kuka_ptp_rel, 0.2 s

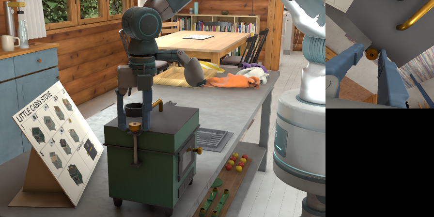R joints -31 43 80 0 57 -71, 582 336 258, 0 0 -100, -98 -22 0, 41. Torso joints 241. Base. Camera 479 1291 590, 5 -96 -29, -100 -5 0

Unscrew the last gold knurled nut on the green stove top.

PTP_REL {A1 -0.47, A2 0.55, A3 -0.93, A4 0.24, A5 0.20, A6 24.68}
